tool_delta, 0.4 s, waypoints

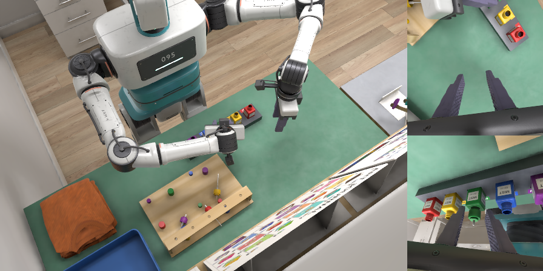R 37 1087 632, -2 74 67, -100 0 -3, 42. L 220 982 575, 0 100 0, -3 0 100, 45. Base. Camera 1178, -3 88 47, 100 3 0

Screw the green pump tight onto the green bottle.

R497500492500501495500 L500500500 B500500500
